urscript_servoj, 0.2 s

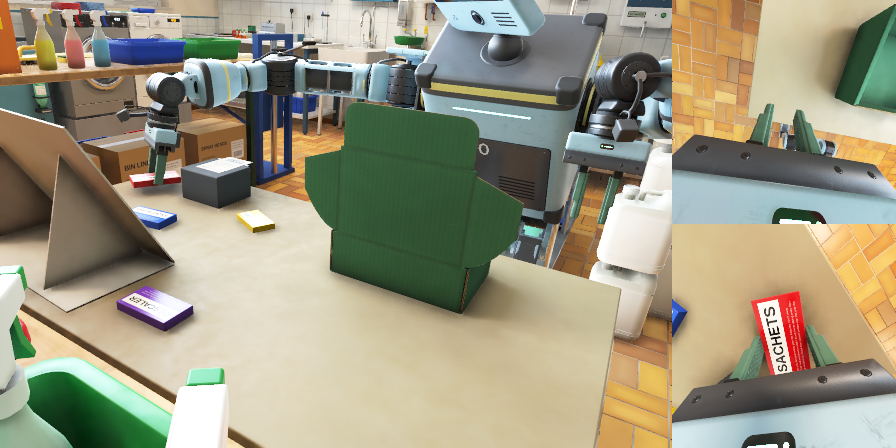R joints 133 72 -105 57 95 -73 11, 544 -689 34, 19 -8 -98, -44 -90 -1, 58. L joints 151 58 -101 126 98 -87 67, 455 248 145, 17 0 -98, -1 -100 0, 28. Torso joints 260. Base. Camera 1285 276 415, -79 -47 -39, -53 85 5
servoj([2.3234, 1.2635, -1.8298, 0.9987, 1.6517, -1.2656, 0.1909]) # right
rq_move(122) # right
servoj([2.6368, 1.0168, -1.7585, 2.2065, 1.7036, -1.5207, 1.1669]) # left
rq_move(189) # left
set_torso([0.260])
set_base([0.000, 0.000, 0.0000])

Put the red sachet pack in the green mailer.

servoj([2.4270, 1.2789, -1.7848, 1.0301, 1.5948, -1.4009, 0.2034]) # right
rq_move(126) # right
servoj([2.6350, 1.0175, -1.7593, 2.2065, 1.7023, -1.5189, 1.1662]) # left
set_base([0.000, 0.000, 0.0001])
